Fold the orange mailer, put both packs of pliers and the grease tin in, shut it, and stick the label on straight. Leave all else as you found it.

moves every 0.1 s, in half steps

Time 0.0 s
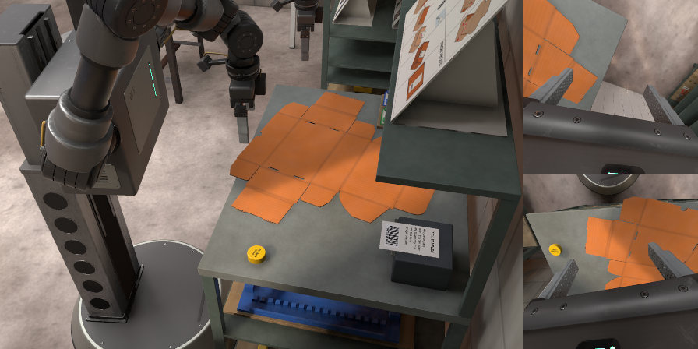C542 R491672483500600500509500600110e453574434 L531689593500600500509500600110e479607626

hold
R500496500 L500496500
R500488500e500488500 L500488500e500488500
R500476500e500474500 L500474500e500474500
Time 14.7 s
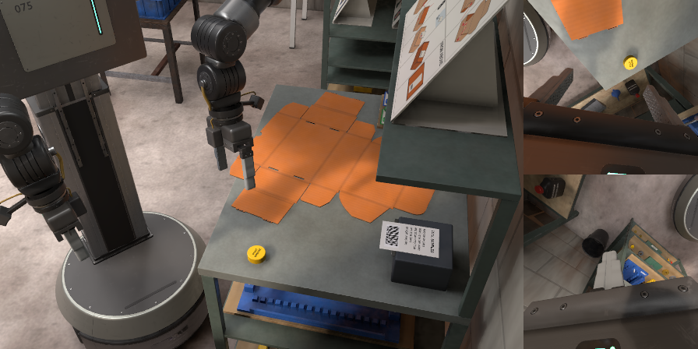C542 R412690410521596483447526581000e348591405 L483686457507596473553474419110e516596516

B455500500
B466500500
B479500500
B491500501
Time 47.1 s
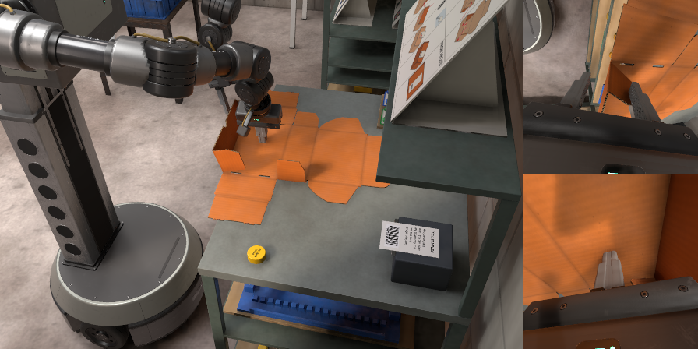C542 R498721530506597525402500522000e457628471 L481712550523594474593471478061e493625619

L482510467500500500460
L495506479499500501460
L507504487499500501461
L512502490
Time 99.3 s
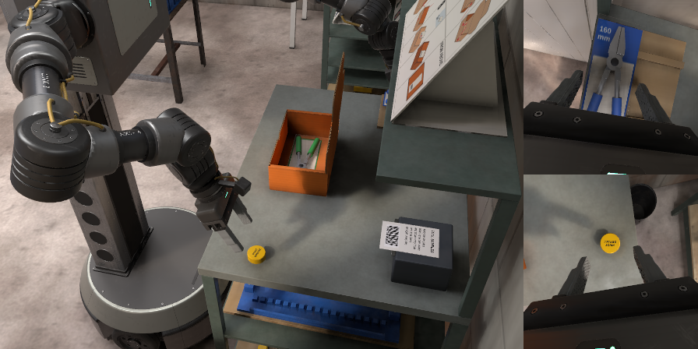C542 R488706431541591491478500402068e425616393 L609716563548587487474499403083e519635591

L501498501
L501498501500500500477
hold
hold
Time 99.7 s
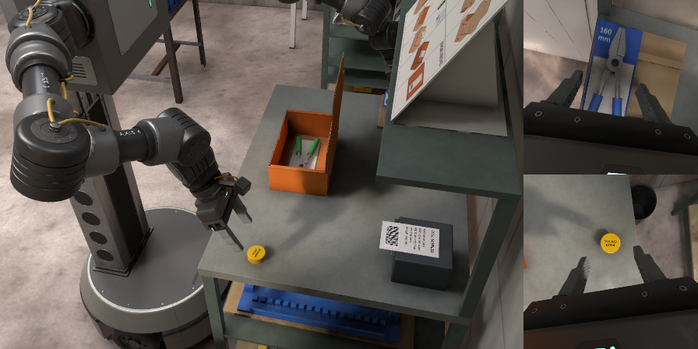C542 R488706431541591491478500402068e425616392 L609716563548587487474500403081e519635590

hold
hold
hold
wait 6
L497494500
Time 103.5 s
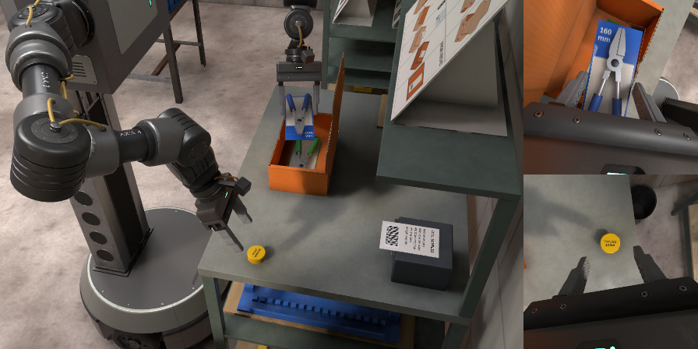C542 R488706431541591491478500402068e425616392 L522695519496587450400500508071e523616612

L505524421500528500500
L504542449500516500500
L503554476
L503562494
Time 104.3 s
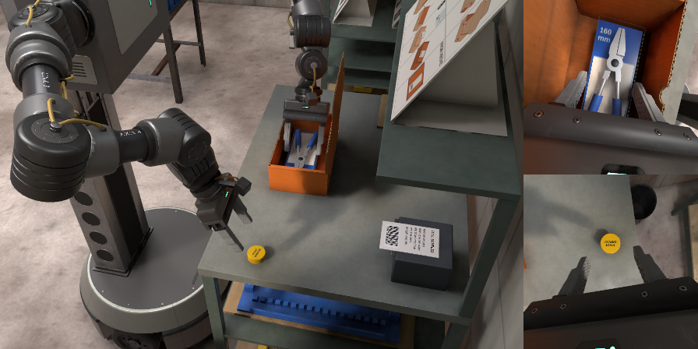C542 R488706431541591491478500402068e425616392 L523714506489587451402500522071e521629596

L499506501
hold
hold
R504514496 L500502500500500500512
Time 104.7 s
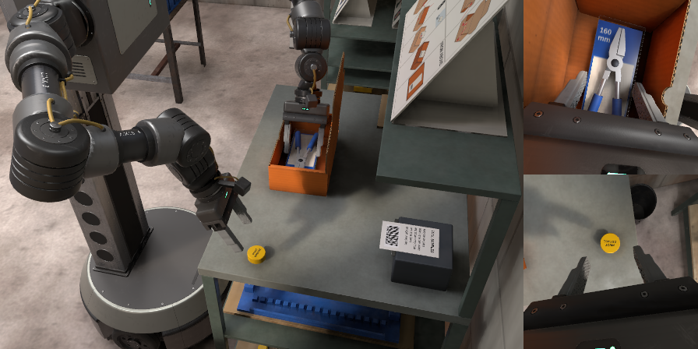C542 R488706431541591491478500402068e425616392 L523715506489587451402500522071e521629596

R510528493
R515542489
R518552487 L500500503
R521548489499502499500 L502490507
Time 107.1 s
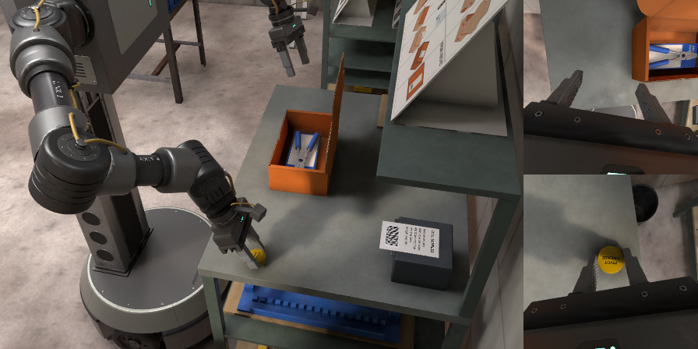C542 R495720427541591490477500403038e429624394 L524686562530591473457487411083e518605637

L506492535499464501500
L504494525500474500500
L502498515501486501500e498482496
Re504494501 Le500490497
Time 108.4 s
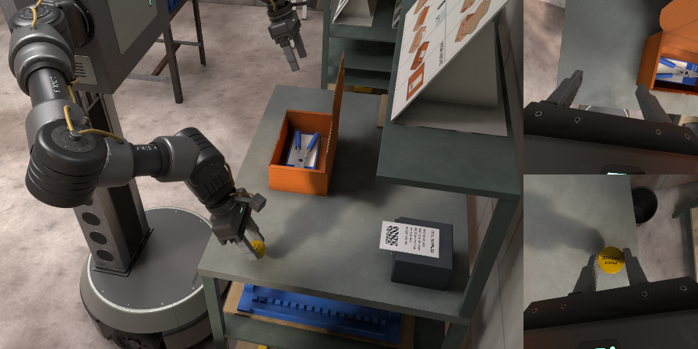C542 R495712429542590490477500403038e429620394 L525685567533592478473487405083e517601638

R513426545
R521434563
R529452578499500499500e584464542
R535468592e603468560
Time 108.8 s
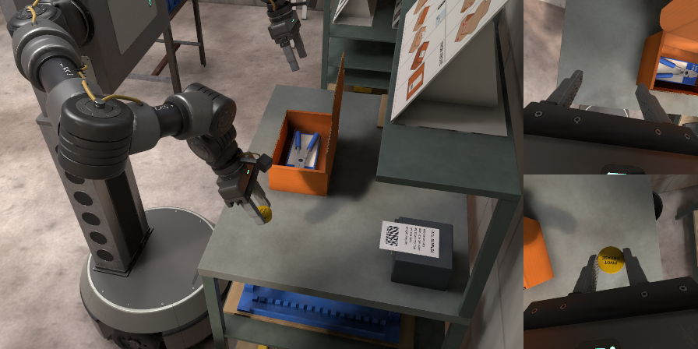C542 R500700443542590490477500403038e441612399 L525685567533592478473487405083e517602638

R537480599500500497500e608476572
R538486603498500496500
R538488603
R540488605500500497500
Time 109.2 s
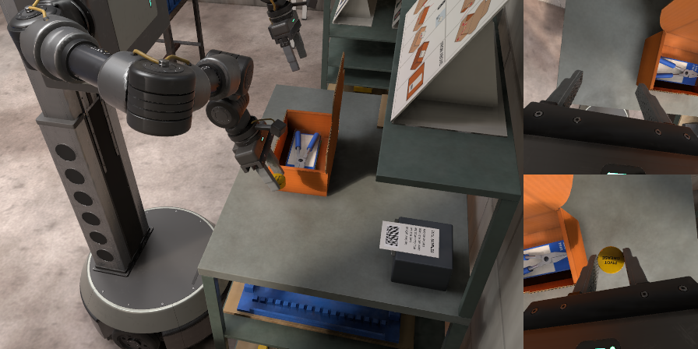C542 R508697465544589489477500403038e463608417 L525685567533592478473487405083e517602638

R538490606500500497500
R535496603e575476613
R537498605499500499500e566466618
R538498603e553480611
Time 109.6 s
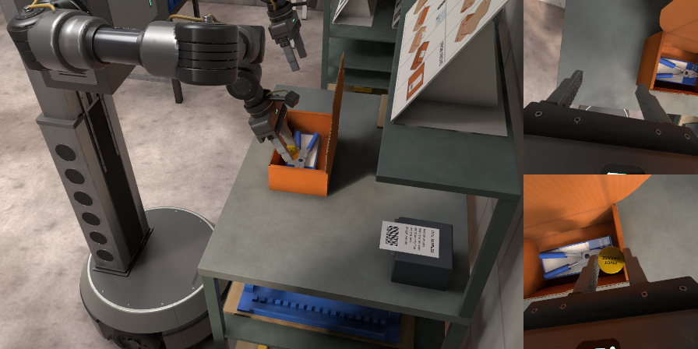C542 R516696488545588489477500403038e479603441 L525685567533592478473487405083e517601638

R537500599e541498600
R532510586
R525524570
R520542543
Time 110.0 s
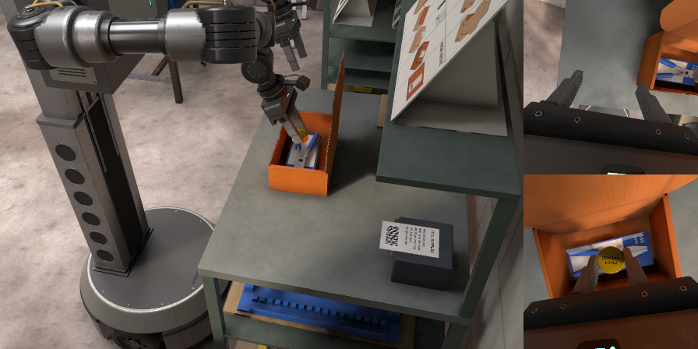C542 R523699505545589489477499403038e487606460 L525685567533592477473486405083e517601638

R514552521
R507550507
R503538500
R499528499
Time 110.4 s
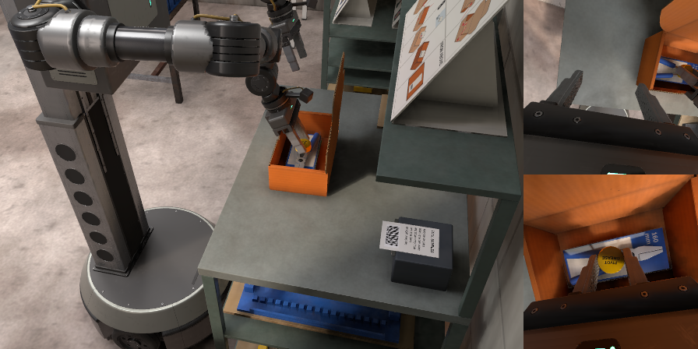C542 R525709507545589489477500403038e488614463 L525685567533592478473487405083e517601638

R499518499
hold
R500502500
hold
hold
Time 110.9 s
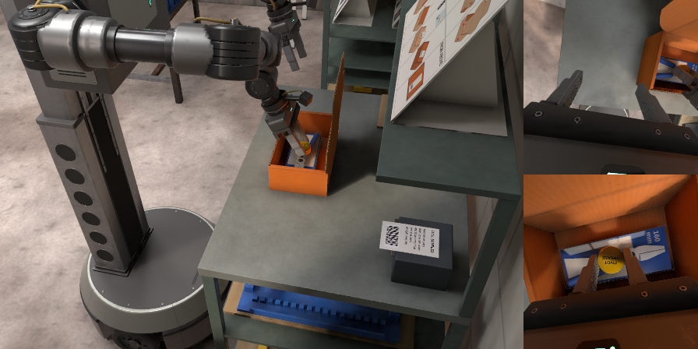C542 R524711507545588489477500403038e488616463 L525685567533592477473486405083e517602638

R500502500500500500512 L506498497491490513460
L511496494477478528460
L517494491465466544460
R499498501 L521492489454458556460
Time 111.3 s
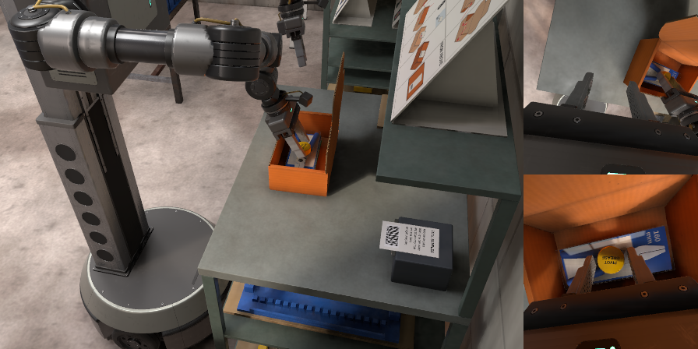C542 R524711507545588489477500403050e488617463 L528684565516592465497465406046e514605647

R494490500 L525490488450454560471
R489478500 L525490488450452563500
R479458502 L525490485456452565500
R469442501504502501500e495448490 L526490483460452570500
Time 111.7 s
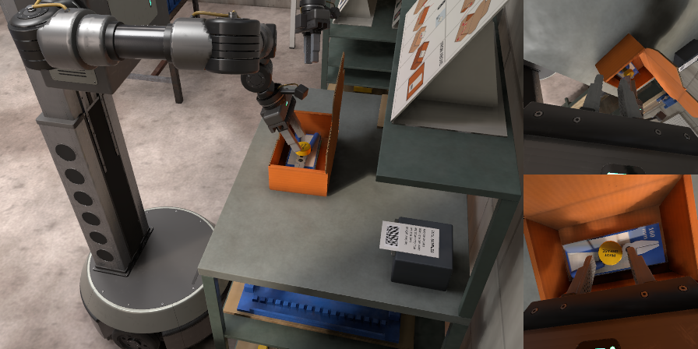C542 R521704507545588489477500403050e488613463 L533682562493577436550448431024e508616660

R464438483513504504500 L529488483463456572500
R463446460524508509500 L530488482468458573500e497546500
R465456432537514513500 L539492479473460570500e501548490
R467466412546516518500 L548494474474464563500e506550481
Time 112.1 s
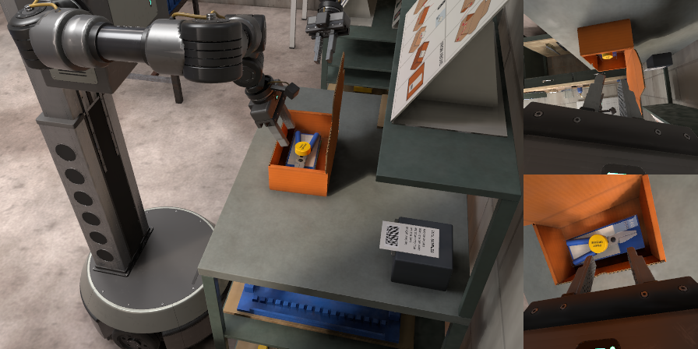C542 R513694497539592505469518407050e481604444 L541680559481553417589473463024e507626660

R472468409552520521500 L563496471477466552500
R477466413555524523483 L577500470479468540500
R486462424558530529500 L578504466481474529500
R497456432559534536500 L572506457487478520500
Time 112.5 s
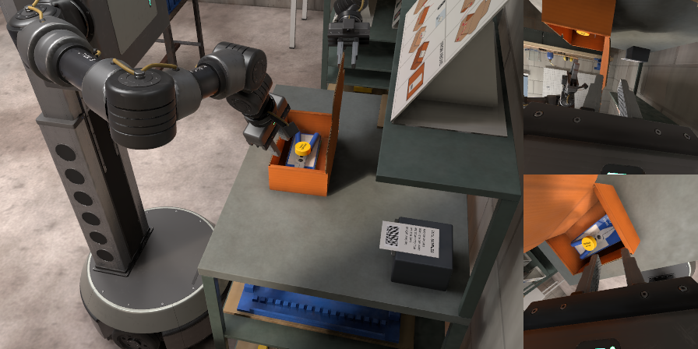C542 R509686480526590536446544428033e457608411 L557680552487535407599497485024e509637652

R509450440560540541500 L543508444492484512500
R516446447563546547500 L514508434496490504500
R519446453563546547500 L495506444
R521444457563546550500 L488502459
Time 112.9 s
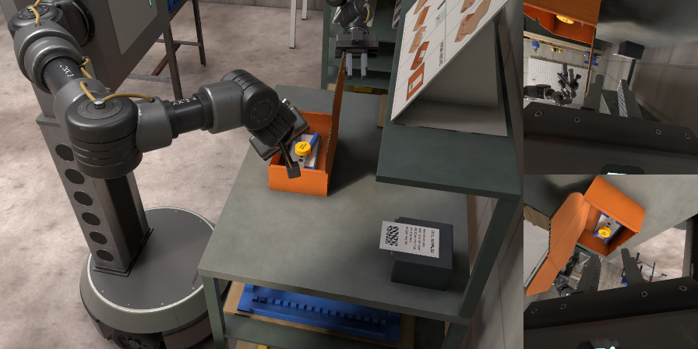C542 R513675468515572567414543473033e444613401 L560682540491532406600500491024e512642643

R525446464561546548500 L492502479500500500500
R533450470557542544500
R545460487551534539500
R558466505545528534500
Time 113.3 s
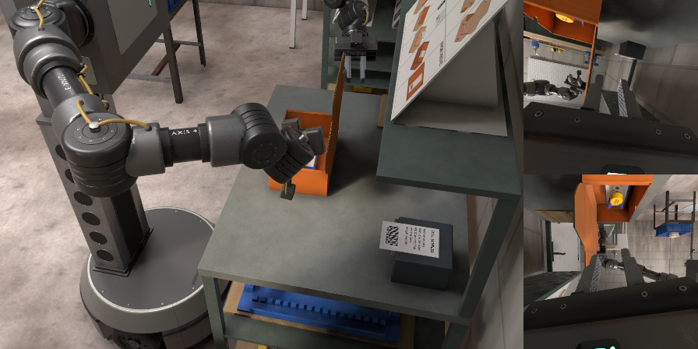C542 R521664463518545587402515513033e441621400 L559682538491532406600500491024e512643641

R570476527535520524500
R575486545528512517500
R561496561517508511500
R542504569509504505500
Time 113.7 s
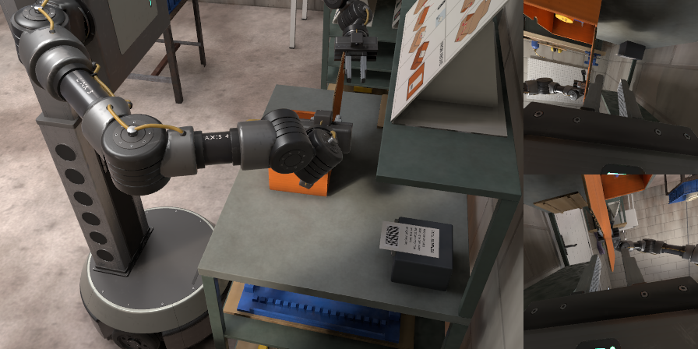C542 R535662474521532592403500522033e451628407 L559682538491532406600500491024e512643642

R528510572e530520530
R520512570e526516524
R512512555
R508506535500502500467
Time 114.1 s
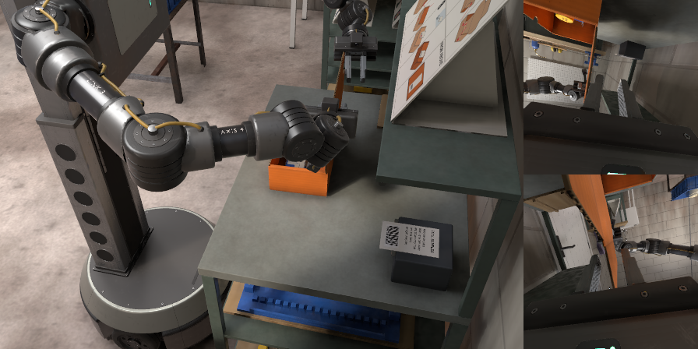C542 R539664487521531593403500522033e458632413 L559682538491532406600500491024e512643642

R504502517
hold
hold
hold
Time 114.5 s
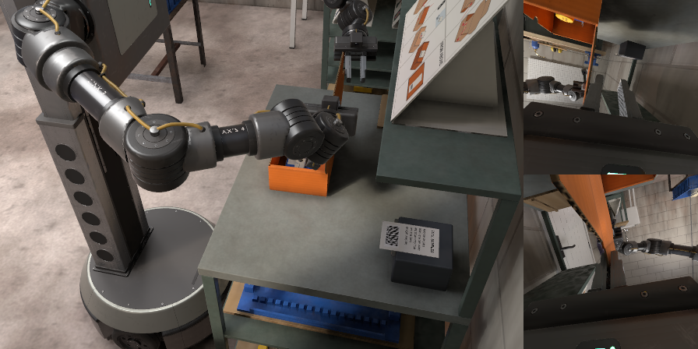C542 R539664488522531593403500523002e458633414 L559682538491532406600500491024e512643642

hold
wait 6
L490500499500506500509
L477500498500512500529
L464500489500516500500
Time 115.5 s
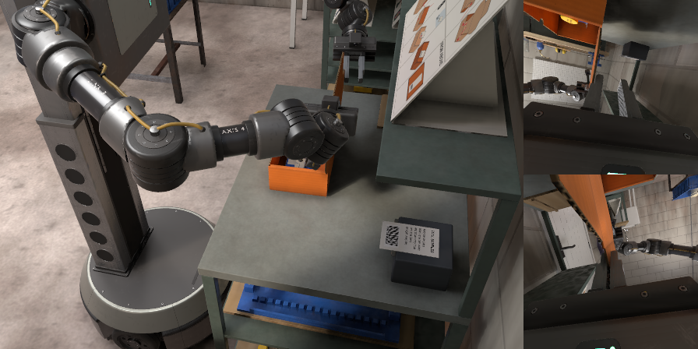C542 R539664488522531593403500523002e458633414 L557682538487532406599500487027e513642641

L452500478500518500530
L447500460500514500500
L453500448500508500500
L464500439500504500500
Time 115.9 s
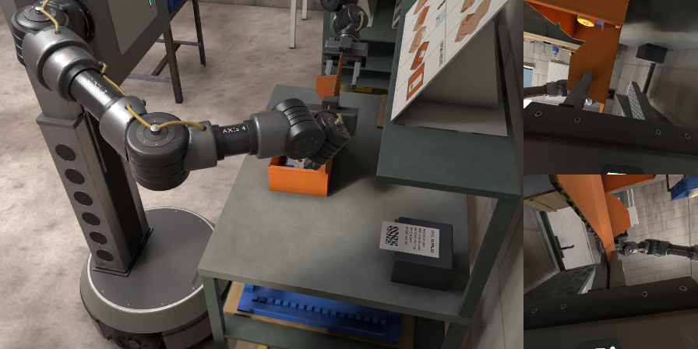C542 R539664488521531593402499522002e458633414 L547682531478532408597500477056e514643638

L478500436500502500484e510506463
L488500442e510502463
L494500456500500500471
L495500473
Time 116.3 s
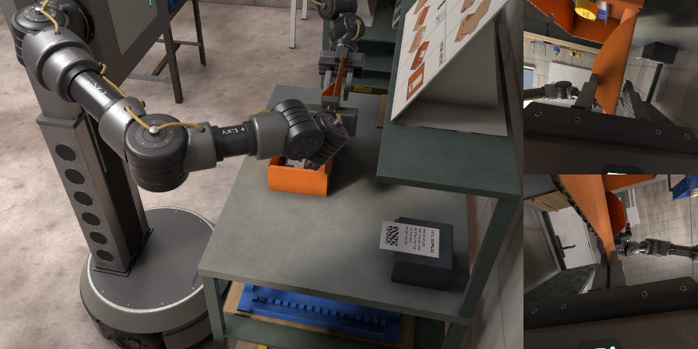C542 R539664488522531593403500523002e458633414 L544682519477532408597500476031e516644631

R500500503500500500522 L494500486
L494500495
hold
hold
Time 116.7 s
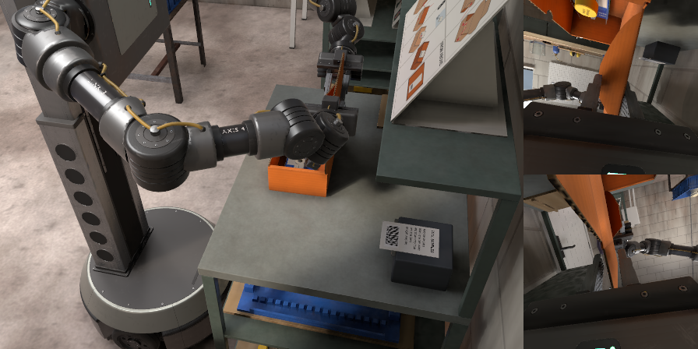C542 R539664488522531593403500523024e458633414 L543682518477532408597500476028e516645630

R500500497
R497498489
R493496478
R488494457
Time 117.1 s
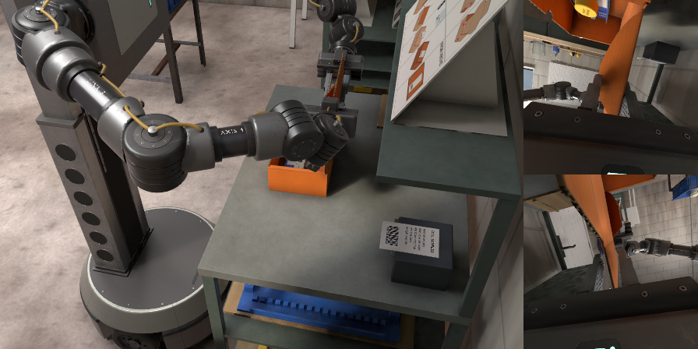C542 R539664486522531593403500523024e457632413 L543682518477532408597500476028e516645630

R486494435
R491498421500508500500
R501508419500518500500 L500500500500500500490
R517526423500530500500 L503500500500500500490
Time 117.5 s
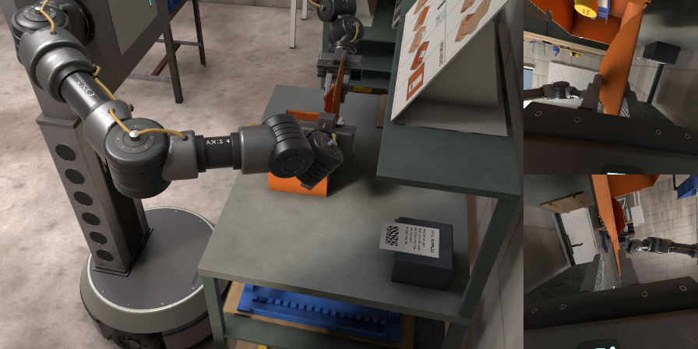C542 R537664470528531591404500529024e451631407 L543682518477532408597500476028e516645630

R527542432500534500500 L507500498500500500490
R522558461 L511500497500500500490
R511566491500500500509 L511500497500500500491
R496560513500486500500 L510500498500500500491
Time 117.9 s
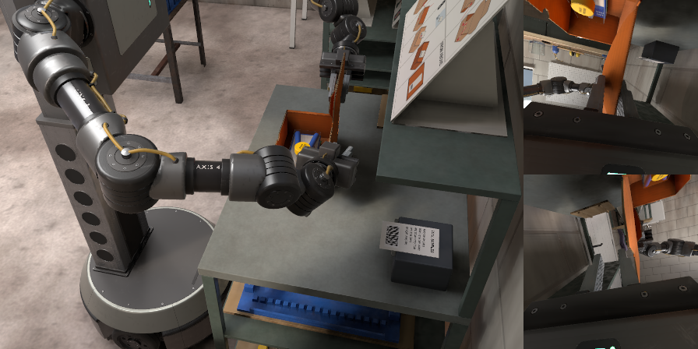C542 R541676461539531586409500542027e448638407 L545682517477531408597500476018e516644628

R482548522500478500527 L506500500500500500491
R470526532500476500500 L503500500
R465508544500480500510
R470500556499486499500
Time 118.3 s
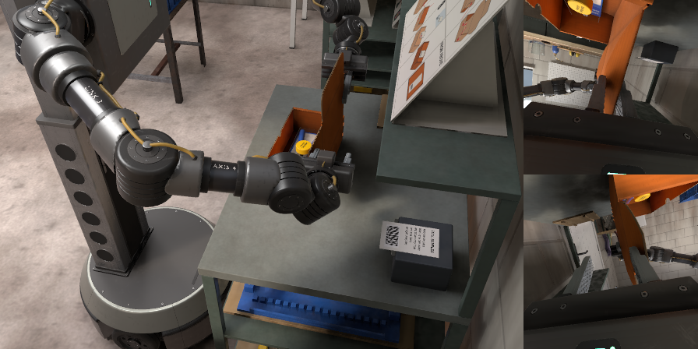C542 R536682467526531592404500527057e453638411 L545682517477531408597500475013e516644628

R480500566500492500500 L500498500500498500493
R497500571 L501500496500496500494
R513498566500500500483 L501500496500496500494
R516498556e519506518
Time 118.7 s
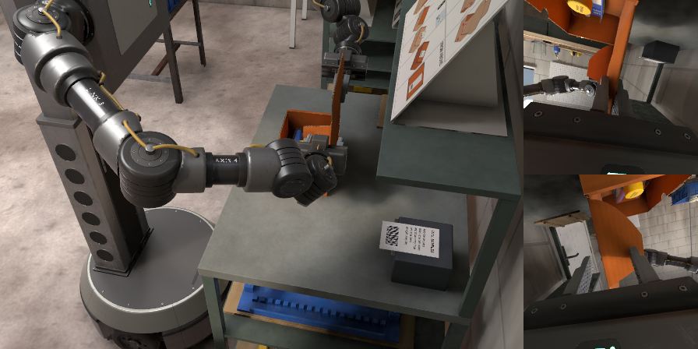C542 R535682481522531592403500523057e454641413 L545682517476531408597500475008e516644627

R514500540500500500471e516500515
R507500525
R499500516 L499500499500498500538
hold
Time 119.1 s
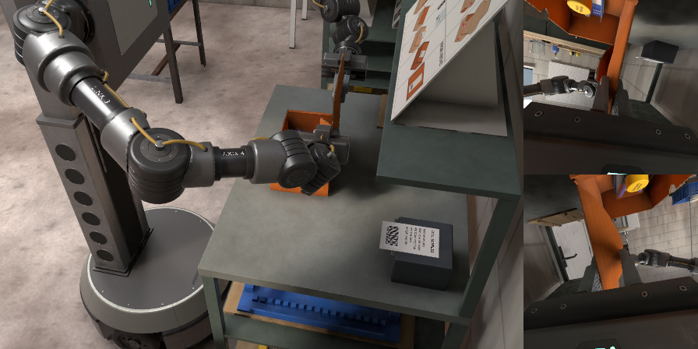C542 R536682487522531592403500523028e456641415 L545682517477531408597500476008e516644628

hold
hold
R500500503
hold
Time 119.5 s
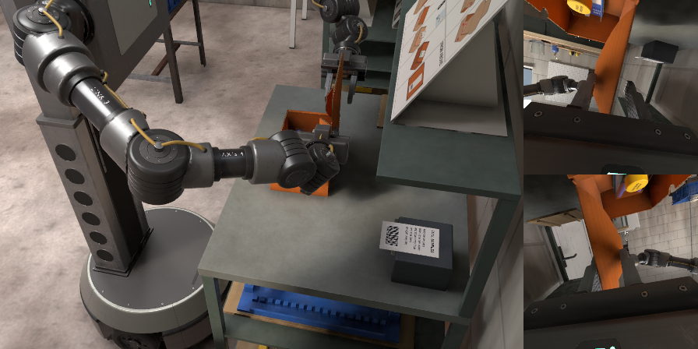C542 R536682488522531593403500523028e456641415 L545682517477531408597500476046e516644628

hold
L499500501
L498498509
L497496524
